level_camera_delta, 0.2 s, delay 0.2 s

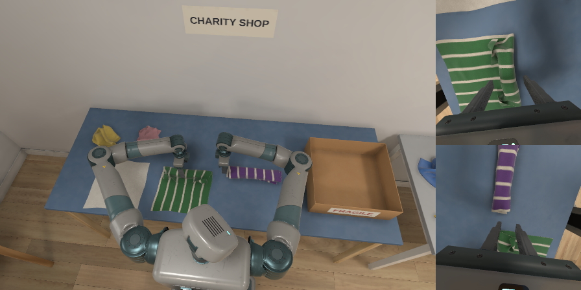R 14 1287 663, 0 100 0, -11 0 -99, 40. L -212 1338 687, 0 100 0, 10 0 99, 85. Base. Camera 2245, -1 85 53, 100 2 0

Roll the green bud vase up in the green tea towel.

R500500500 L499506500500500500497 B500500500
